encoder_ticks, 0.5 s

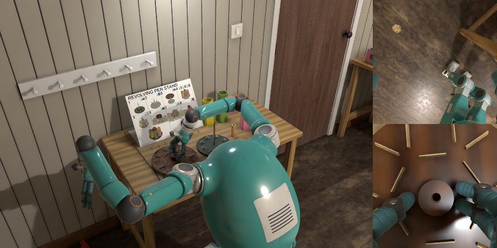R joints 114 51 -71 113 -90 64 -85, 458 55 839, 5 46 -89, 99 -13 -1, 46, tips 0 -32 145, 12 31 146, -12 31 147. L joints 116 141 -65 108 -65 110 -53, 262 548 1009, 0 0 -100, 61 -79 0, 126, tips 0 75 145, 12 -74 147, -12 -74 147. Torso joints 330. Base. Camera -811 807 1998, 70 -46 -55, -57 -82 -3
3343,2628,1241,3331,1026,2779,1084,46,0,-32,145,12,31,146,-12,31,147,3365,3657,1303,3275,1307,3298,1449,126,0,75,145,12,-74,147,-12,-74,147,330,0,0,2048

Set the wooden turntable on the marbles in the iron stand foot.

3340,2627,1239,3331,1022,2777,1085,18,0,-7,138,12,12,142,-12,11,142,3365,3657,1303,3275,1307,3298,1449,126,0,75,145,12,-74,147,-12,-74,147,330,0,0,2048
